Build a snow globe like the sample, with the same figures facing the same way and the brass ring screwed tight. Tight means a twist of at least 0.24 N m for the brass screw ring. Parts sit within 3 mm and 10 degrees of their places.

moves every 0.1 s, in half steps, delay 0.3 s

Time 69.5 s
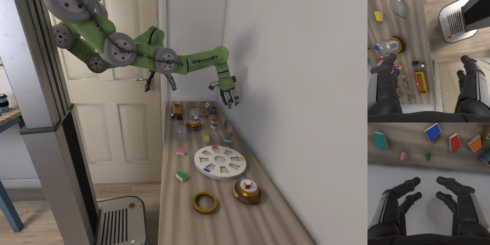C525 R566585488535593507479500598032t518476647i518524647m482524647r482476647e482526438 L473568495508599489401509510126t518574647i518426647m482426647r482574647e397536493

R498514498e502514502 L498516498e502516498
R498512498e504514503 L498514498e502514498
R498514498e502514502 L498514498e504516499
R498514498e504514503 L498514498e504516499
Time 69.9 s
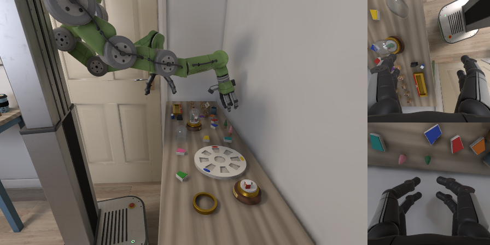C525 R566589488535593507479500598032t518476647i518524647m482524647r482476647e481528438 L473573495508599489401510510126t518574647i518426647m482426647r482574647e397541493

R498514498e502514502 L498514498e502516498
R498514498e502514502 L496516499e502516498
R498514498e502514502 L498516500e502516498
R498512498e502514502 L498514498e504516499
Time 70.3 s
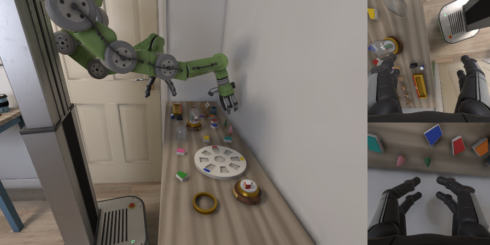C525 R566593488535593507479500598032t518476647i518524647m482524647r482476647e482532438 L473577495508599489401510510126t518574647i518426647m482426647r482574647e397544493

R496514497e502514502 L498514498e504516499
R496512497e502512502 L498512498e502514498
R498510498e502510502 L498510498e502512498
R498510498e504510503 L498512498e502512500
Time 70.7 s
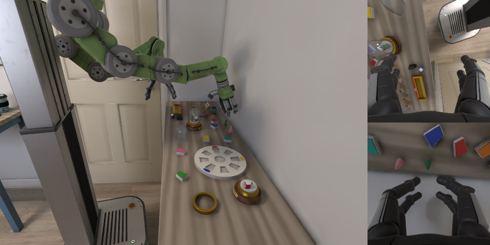C525 R566596488535593507479500598032t518476647i518524647m482524647r482476647e482535438 L473580495508599489401509510126t518574647i518426647m482426647r482574647e397547493

R498510498e504510503 L498512498e502512498
R498506498e502510502 Le504508499
Re502508502 Le504504499
Re502504502 Le504502499
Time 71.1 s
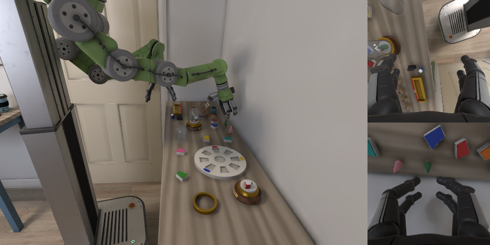C525 R566599488535593507479500598032t518476647i518524647m482524647r482476647e481538438 L473583495508599489401509510126t518574647i518426647m482426647r482574647e397550493

hold
hold
R498516498
R498534498
